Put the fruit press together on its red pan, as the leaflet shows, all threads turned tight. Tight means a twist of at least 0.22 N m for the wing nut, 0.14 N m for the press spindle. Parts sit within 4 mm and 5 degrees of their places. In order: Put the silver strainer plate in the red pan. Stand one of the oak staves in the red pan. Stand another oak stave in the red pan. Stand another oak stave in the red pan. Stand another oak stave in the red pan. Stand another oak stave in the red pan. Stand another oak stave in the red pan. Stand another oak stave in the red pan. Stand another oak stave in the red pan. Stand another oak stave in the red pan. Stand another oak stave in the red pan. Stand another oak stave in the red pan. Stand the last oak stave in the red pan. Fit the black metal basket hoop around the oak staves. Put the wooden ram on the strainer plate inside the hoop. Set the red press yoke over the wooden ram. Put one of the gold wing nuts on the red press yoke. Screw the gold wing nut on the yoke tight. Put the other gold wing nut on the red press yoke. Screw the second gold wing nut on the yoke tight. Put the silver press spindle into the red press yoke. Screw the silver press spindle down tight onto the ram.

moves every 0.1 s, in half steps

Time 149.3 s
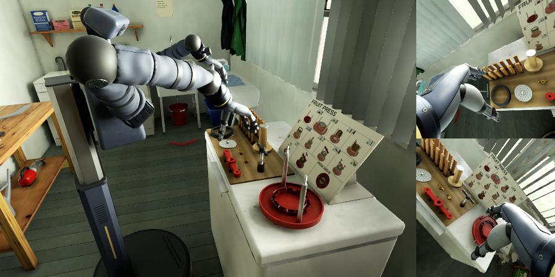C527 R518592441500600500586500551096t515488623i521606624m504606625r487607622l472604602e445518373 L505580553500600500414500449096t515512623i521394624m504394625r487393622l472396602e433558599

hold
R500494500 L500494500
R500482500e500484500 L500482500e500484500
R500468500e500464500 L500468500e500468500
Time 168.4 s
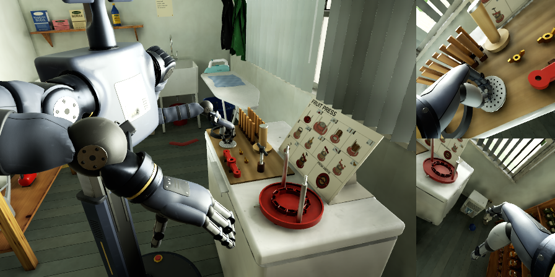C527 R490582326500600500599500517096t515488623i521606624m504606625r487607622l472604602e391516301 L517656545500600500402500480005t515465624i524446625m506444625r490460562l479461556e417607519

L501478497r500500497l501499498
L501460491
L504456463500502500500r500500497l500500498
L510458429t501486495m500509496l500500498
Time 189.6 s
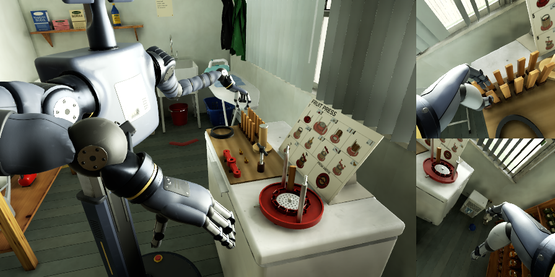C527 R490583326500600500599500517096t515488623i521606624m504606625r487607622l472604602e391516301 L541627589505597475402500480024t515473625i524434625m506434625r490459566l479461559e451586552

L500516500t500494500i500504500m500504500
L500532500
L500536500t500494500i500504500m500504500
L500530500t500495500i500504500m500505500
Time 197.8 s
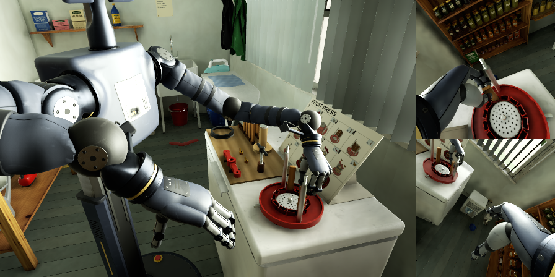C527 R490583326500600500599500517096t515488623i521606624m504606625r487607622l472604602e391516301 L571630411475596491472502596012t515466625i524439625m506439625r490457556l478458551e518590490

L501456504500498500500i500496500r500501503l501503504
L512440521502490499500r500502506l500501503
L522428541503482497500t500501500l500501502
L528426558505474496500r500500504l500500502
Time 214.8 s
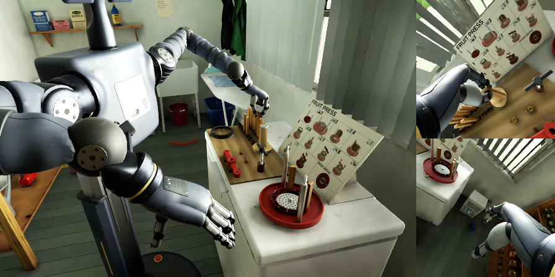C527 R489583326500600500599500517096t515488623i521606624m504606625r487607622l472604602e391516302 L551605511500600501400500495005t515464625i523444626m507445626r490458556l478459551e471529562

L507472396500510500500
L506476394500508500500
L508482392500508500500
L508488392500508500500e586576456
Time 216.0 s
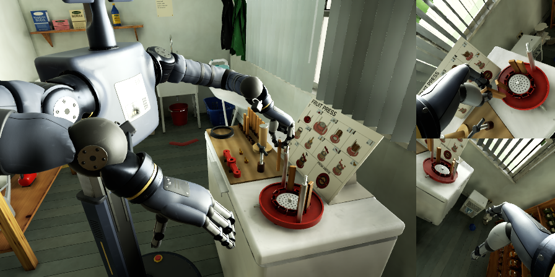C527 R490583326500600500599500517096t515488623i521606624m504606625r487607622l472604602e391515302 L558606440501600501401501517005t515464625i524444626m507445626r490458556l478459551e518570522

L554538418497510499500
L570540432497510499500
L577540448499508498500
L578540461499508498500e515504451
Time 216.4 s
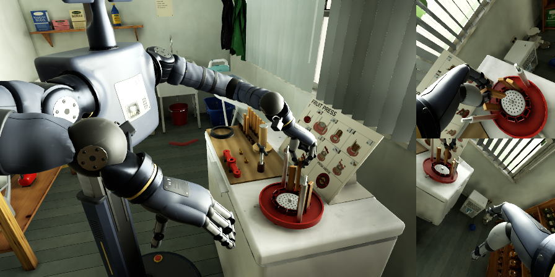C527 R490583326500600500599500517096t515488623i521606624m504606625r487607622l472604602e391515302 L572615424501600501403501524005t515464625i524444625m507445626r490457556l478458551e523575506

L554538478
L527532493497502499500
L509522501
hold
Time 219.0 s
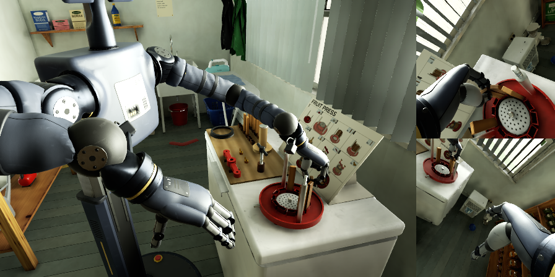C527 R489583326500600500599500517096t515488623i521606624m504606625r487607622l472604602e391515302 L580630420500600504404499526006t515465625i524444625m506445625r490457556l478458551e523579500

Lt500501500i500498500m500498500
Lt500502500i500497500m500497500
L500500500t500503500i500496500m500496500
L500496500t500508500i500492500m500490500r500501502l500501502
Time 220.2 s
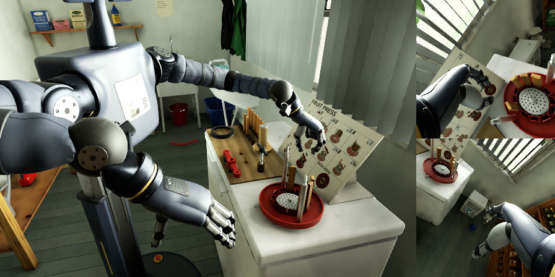C527 R490583326500600500599500517096t515488623i521606624m504606625r487607622l472604602e391515302 L580609442501600500404501528024t515473625i524434625m506434625r490459565l479461559e521569518

L484474596496500501500
L479482600496498501500
L477490601496496501500
L475496599496496501500
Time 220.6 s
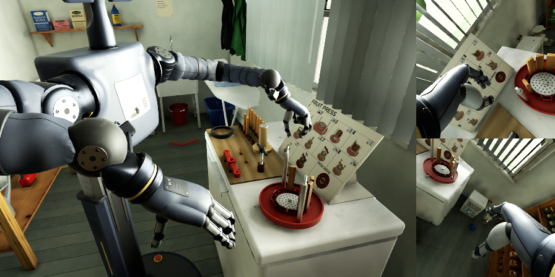C527 R490583326500600500599500517096t515488623i521606624m504606625r487607622l472604602e391515302 L575605464500600497403501526024t515473625i524434626m506434625r490459565l478461559e509563538

L473500600496496501500
L472504598496496501500
L472504598496496501500
L470506599496494501500
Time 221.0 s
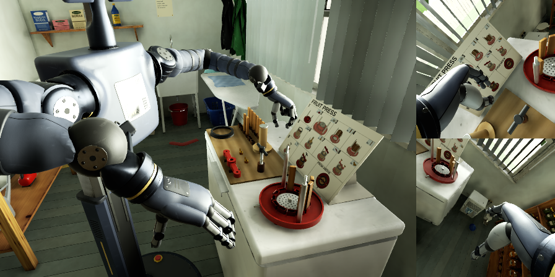C527 R490583326500600500599500517096t515488623i521606624m504606625r487607622l472604602e391515302 L569606486500600495403501523024t515473625i524434625m506434625r490459565l478461559e493551553

L470506599496494501500
L472506598496494501500
L472506598496494501500
L472508598498494501500e438446517
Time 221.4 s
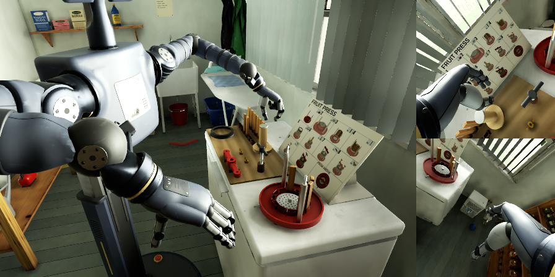C527 R489583326500600500599500517096t515488623i521606624m504606625r487607622l472604602e391515302 L562607508500600492402501518024t515473625i524434626m506434625r490459565l478461559e478535560

L473510600498492501500e444452510
L473512600496490501500
L472516598496488501500
L472518598496486501500
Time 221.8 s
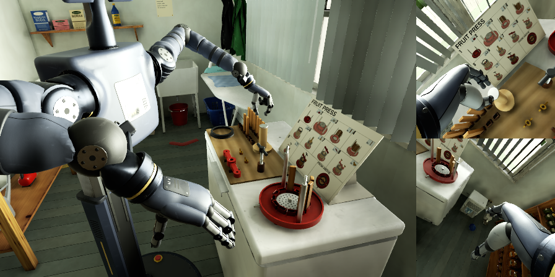C527 R489582326500600500599500517096t515488623i521606624m504606625r487607622l472604602e391515302 L556610530500599489401502510024t515473625i524434626m506434625r490459565l478461559e467525562

L474520598496482501500
L474522598496478501500
L474526598494478502500
L475530595494478502500
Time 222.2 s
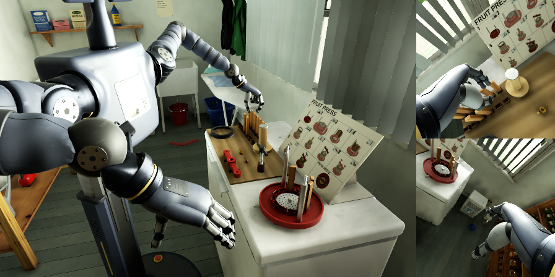C527 R490583326500600500599500517096t515488623i521606624m504606625r487607622l472604602e391515302 L551615548501599486400501496024t515473625i524434625m506434625r490459565l478461559e461521562

L478536590496478499500
L479544581497478499500
L486544558498484501500
L494538532
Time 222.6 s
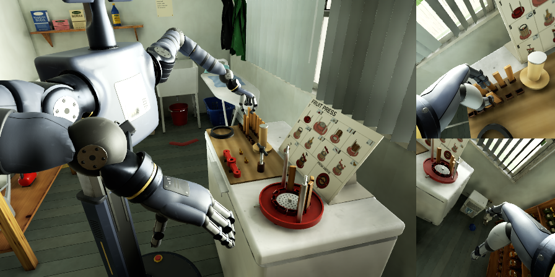C527 R489582326500600500599500517096t515488623i521606624m504606625r487607622l472604602e391515302 L546624566504598483402500481024t515473625i524434626m506434625r490459565l478461559e458528564

L498526511500498500500
hold
L498500501
hold
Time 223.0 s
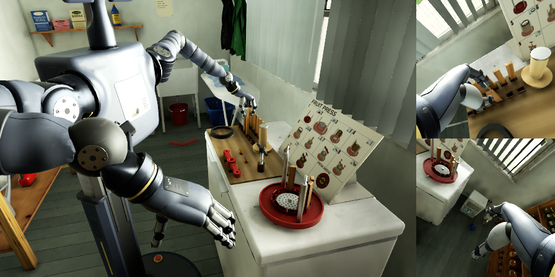C527 R490583326500600500599500517096t515488623i521606624m504606625r487607622l472604602e391515302 L546627567504598483402501480024t515473625i524434625m506434625r490459565l478461559e458531564

Lt500498500i500501500m500501500
L500510500501500502500t500494500i500505500m500505500
L501526502t500494500
L503534501t500494500i500506500m500506500
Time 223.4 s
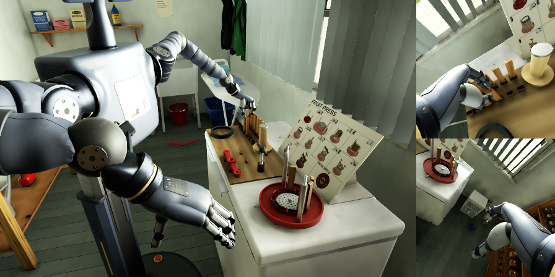C527 R489583326500600500599500517096t515488623i521606624m504606625r487607622l472604602e391515302 L546631567503599483402500480015t515468625i524438626m506438626r490459565l478461559e460532564

L502532499t500494500i500506500m500506500
L500522500t500495500i500506500m500506500
Lt500494500i500506500m500506500
Lt500496498i499502499m500502499
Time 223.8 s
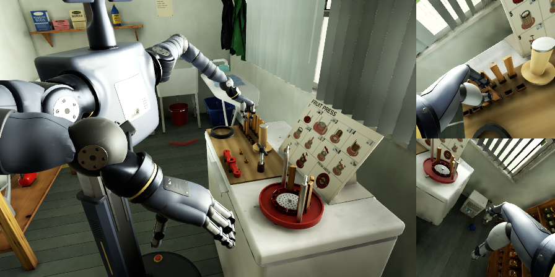C527 R490582326500600500599500517096t515488623i521606624m504606625r487607622l472604602e391515302 L546635567503599483402500480007t515465626i524443626m506443626r490459565l478461559e461535564

L498500501t501489496i499504498m500503497r500500499l500500499
Lt501483493i498506497m499506496r500500497l501500497
Lt501483494i499508497m499507496
Lm499508497r500500497l501499497
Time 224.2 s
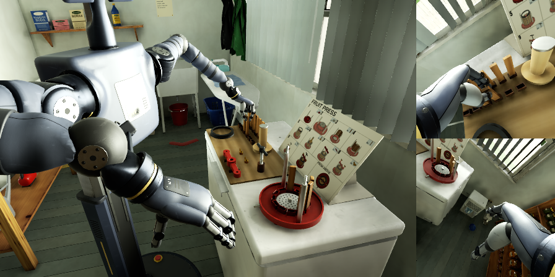C527 R490583326500600500599500517096t515488623i521606624m504606625r487607622l472604602e391515302 L546635567503599483402500480005t515463624i524443626m506443625r490459563l479461557e461535564

Lr500500497l501499497
Li498508497
L500486500r500500497l500500498
L500464500
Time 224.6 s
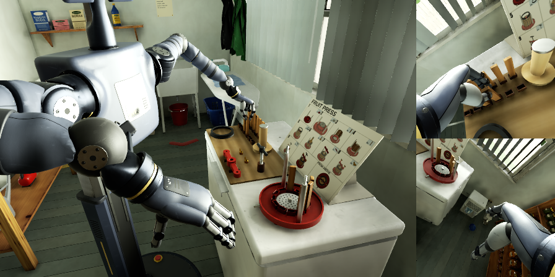C527 R490583326500600500599500517096t515488623i521606624m504606625r487607622l472604602e391515302 L546633567503599483402500480005t515463624i524443625m506443625r491459560l479460554e461534564

L499452479t502484494r499499497l500500498e492462496
L502446451500498500500e501446491
L505452435e511442488
L507466432r500499499l500499499e517452488
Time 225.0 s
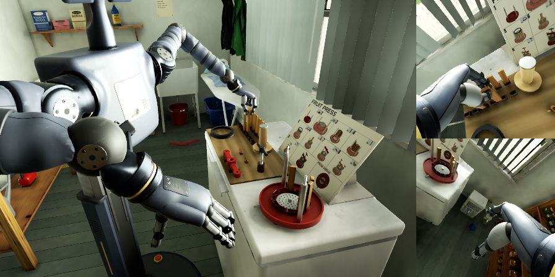C527 R489582326500600500599500517096t515488623i521606624m504606625r487607622l472604602e391515302 L547622557503599484402500479005t515463624i524443625m506443625r490459557l479460552e461523562

L505476435e502482495
L505476433498498501500
L507468422r500499499l500499499
L509466408500498500500
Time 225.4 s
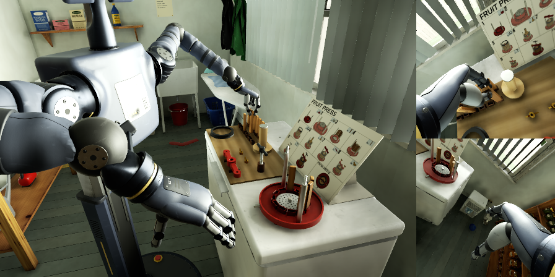C527 R489582326500600500599500517096t515488623i521606624m504606625r487607622l472604602e391516302 L548615540503599483402500478005t515463624i524443625m506443625r490458556l478459551e459523562

L515470400
L518474399500498500500
L523480399
L525486401
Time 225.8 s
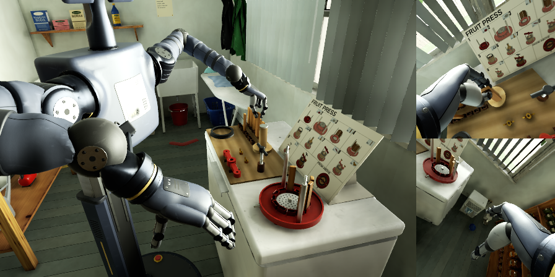C527 R490583326500600500599500517096t515488623i521606624m504606625r487607622l472604602e391515302 L553610518504599484403500477005t515463624i524443625m506443625r490457556l478458551e464530563

L527490400498498501500
L529494399
L533498400
L536500401501498497500
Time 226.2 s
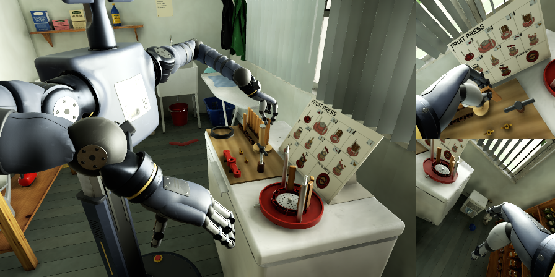C527 R489582326500600500599500517096t515488623i521606624m504606625r487607622l472604602e391515302 L560609496504599483403500476005t515463624i524443625m506443625r490457556l478458551e481541560

L536502401
L536504401
L534502402500498500500e585544439
L534500402
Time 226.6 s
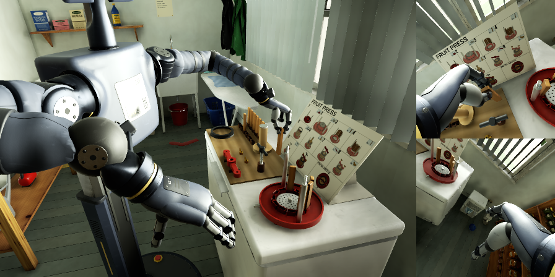C527 R490582326500600500599500517096t515488623i521606624m504606625r487607622l472604602e391515302 L568609474505599484403500474005t515463624i524443625m506443625r490457556l478458551e500553548

L534498402
L532498400500498500500
L532496400
L529500399499498498500e558524410
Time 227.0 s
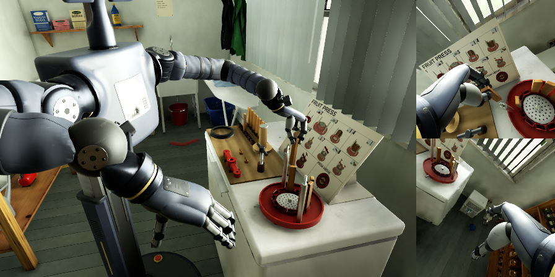C527 R490583326500600500599500517096t515488623i521606624m504606625r487607622l472604602e391515302 L574609454504599484404500473005t515463624i524443625m506443625r490457556l478458551e516560530

L523510401e551518409
L519526407499498498500
L514542417
L508552436
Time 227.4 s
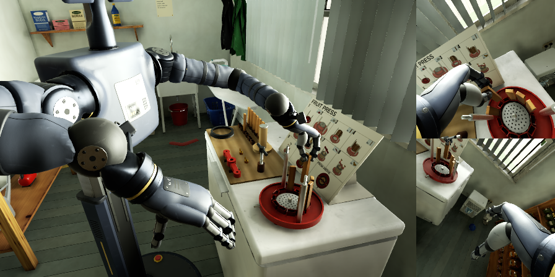C527 R490583326500600500599500517096t515488623i521606624m504606625r487607622l472604602e391515302 L579615433505599484404501472005t515463624i524443625m506443625r490457556l478458551e525566511

L505546465
L502532489
L499516498
L499504503500498500500
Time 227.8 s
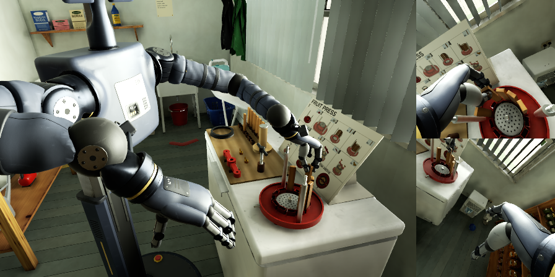C527 R490582326500600500599500517096t515488623i521606624m504606625r487607622l472604602e391515302 L580622428506598484404501472005t515463624i524443625m506443625r490457556l478458551e526570506

hold
hold
L499500498
L500506500501498497500
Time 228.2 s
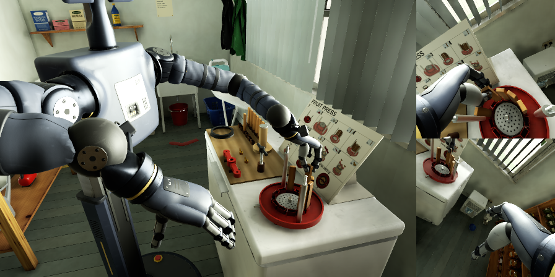C527 R490583326500600500599500517096t515488623i521606624m504606625r487607622l472604602e391515302 L580622428506599484404501471005t515463624i524443625m506443625r490457556l478458551e526570506

L500510500
L499510498501498497500
L499510498
L499512498
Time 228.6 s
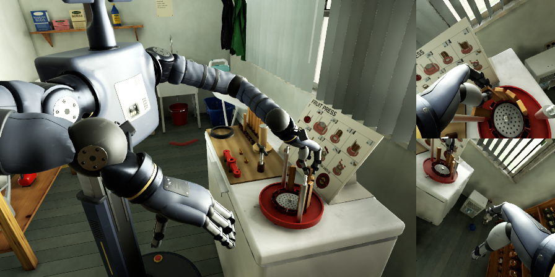C527 R490583326500600500599500517096t515488623i521606624m504606625r487607622l472604602e391515302 L580625428508599485405503469005t515463624i524443625m506443625r490457556l478458551e526571505

L500512500
L500510500
L499510503
L501510502t502485495i498509497m500508496
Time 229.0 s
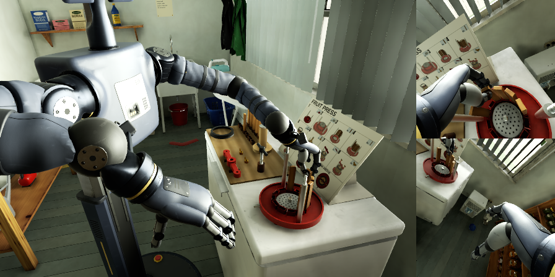C527 R490583326500600500599500517096t515488623i521606624m504606625r487607622l472604602e391515302 L580627428508599485405503470005t515463624i524443625m506443625r490457556l478458551e525572504

L500510500
L500512500e501498497
L500510500
L500504500
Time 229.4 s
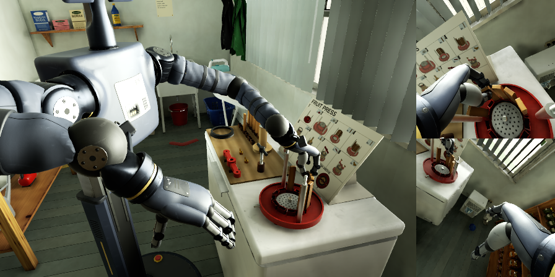C527 R490583326500600500599500517096t515488623i521606624m504606625r487607622l472604602e391515302 L580630428508599485405503469005t515463624i524444626m507443625r490457556l478458551e525573504

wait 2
L500502500t501489497i499506498m499505498
Lt500497499i500502499m500502499
Lt500501500i500499500m500499500
L500500500t500502500i500497500m500498500
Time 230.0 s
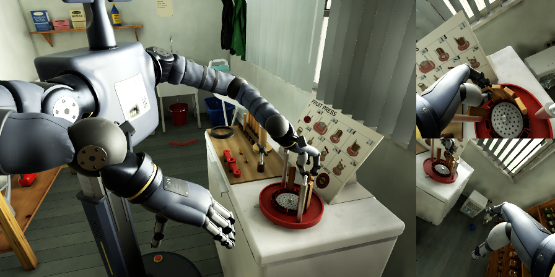C527 R489583326500600500599500517096t515488623i521606624m504606625r487607622l472604602e391515302 L580630428508599485405503469008t515465625i524443626m507442625r490457556l478458551e525573504

L500498500t500503500i500496500m500496500
L500494500t500504500i500495500m500495500
L501478502t500507500i500493500m500493500r500502503l500501501
L500458506r500502506l501502505
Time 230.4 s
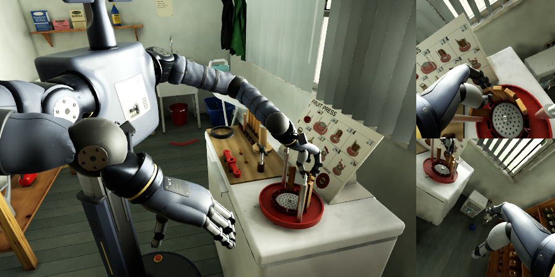C527 R490583326500600500599500517096t515488623i521606624m504606625r487607622l472604602e391515302 L580626428508599485405503469020t515471625i524436626m506436625r490459557l478459551e525572504

L501442527500504500500r500501505l500502504
L503432552503508501500t500501500r500500503l501502504
L505428570503512501500r500500502l500501505
L501432578503512501500r500500502e480454577
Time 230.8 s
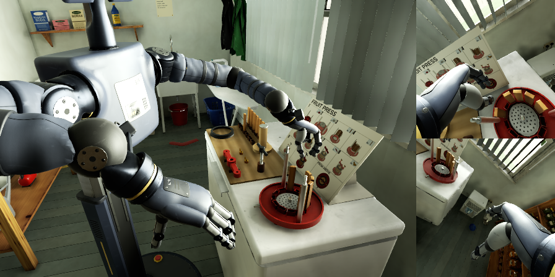C527 R490583325500600500599500517096t515488623i521606624m504606625r487607622l472604602e391515302 L580613438507599486403503475024t515473625i524434626m506434625r490459562l479461557e524565515

L499438583503512501500r500500502e472452579
L494444587503512501500r500500502
L489454591503512501500r500500502
L483462592503512501500
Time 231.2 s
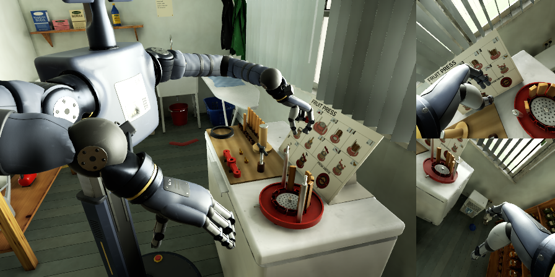C527 R490583326500600500599500517096t515488623i521606624m504606625r487607622l472604602e391515302 L578600460505599487401503485024t515473625i524434626m506434625r490459565l478461559e515556533

L480468596503510501500r500501501
L476474597503510501500r500501501
L474480598503510501500
L472484598503508501500
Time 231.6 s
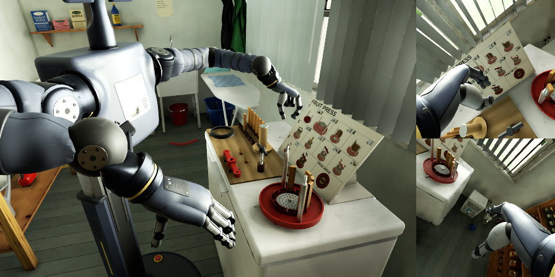C527 R490583326500600500599500517096t515488623i521606624m504606625r487607622l472604602e391515302 L573595482504599489400503493024t515473625i524434626m506434625r490460566l478461559e500548549

L470490599504508501500
L470492597504506501500
L470496597503504501500
L470500597503502501500
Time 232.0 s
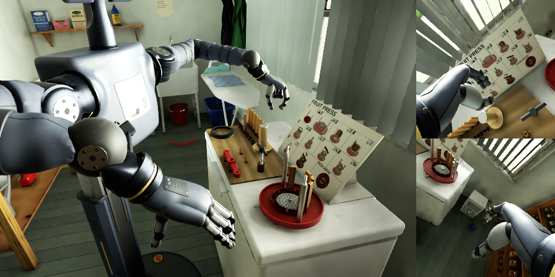C527 R490583326500600500599500517096t515488623i521606624m504606625r487607622l472604602e391515302 L566593504503600491400503497024t515473625i524434626m506434625r490460566l478461559e481540560

L468504598503500501500e423468522
L468508598503500503500e425474517
L468510598503498501500e432474511
L468514598503496501500e437472507
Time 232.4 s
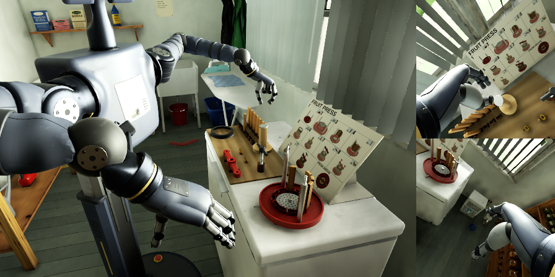C527 R490582326500600500599500517096t515488623i521606624m504606625r487607622l472604602e391516302 L559595526502600494400502496024t515473625i524434626m506434625r490460566l478461559e464533564

L467520596503494501500e442478505
L469524595503494501500
L471528594504494501500
L470536593504492501500
